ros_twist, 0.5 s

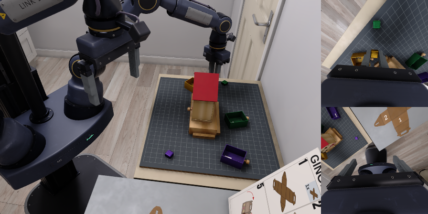R 445 4 386, 0 0 -100, 0 -100 0, 110. L 418 577 87, 6 -6 -100, 94 -34 8, 22. Base. Camera 782 -276 700, -46 59 -66, 80 61 -1

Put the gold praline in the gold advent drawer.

right_twist: {linear: {x: 0.000, y: 0.000, z: 0.000}, angular: {x: 0.00, y: 0.00, z: 0.00}}
right_gripper: {position: 0.110}
left_twist: {linear: {x: -0.113, y: -0.082, z: -0.036}, angular: {x: 0.14, y: 0.14, z: 0.27}}
left_gripper: {position: 0.021}
cmd_vel: {linear: {x: 0.000, y: 0.000}, angular: {z: 0.000}}
